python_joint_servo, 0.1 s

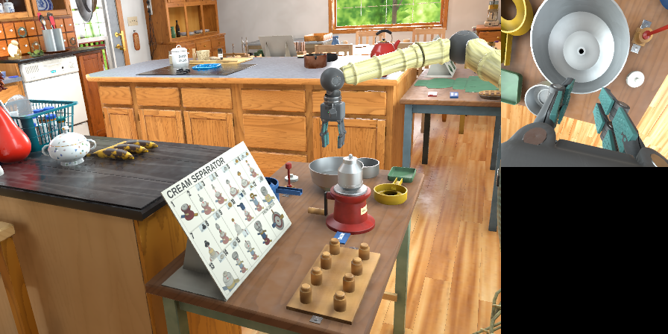R joints 118 56 58 99 -76 -80 -55, 754 -378 155, -1 1 -100, 100 4 -1, 46. Torso joints 528. Base. Camera 206 1205 668, 47 -82 -34, -88 -48 -7
arm.servo_j([2.053, 0.984, 1.016, 1.731, -1.326, -1.395, -0.962])
arm.gripper.move(0.046)
torso.move(0.528)
base.move(0.000, 0.000, 0.000)

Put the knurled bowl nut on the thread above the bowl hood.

arm.servo_j([2.009, 0.962, 1.014, 1.606, -1.329, -1.378, -1.061])
